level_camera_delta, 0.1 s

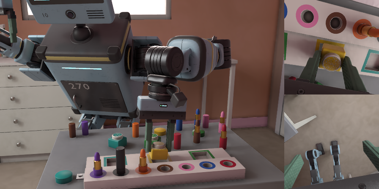R -463 44 904, 0 100 0, -98 0 22, 110. L 38 292 630, -6 99 -9, -99 -7 -13, 39. Base. Camera 346, 0 25 97, 100 1 0

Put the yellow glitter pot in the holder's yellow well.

L504505505500500500490 B500500500
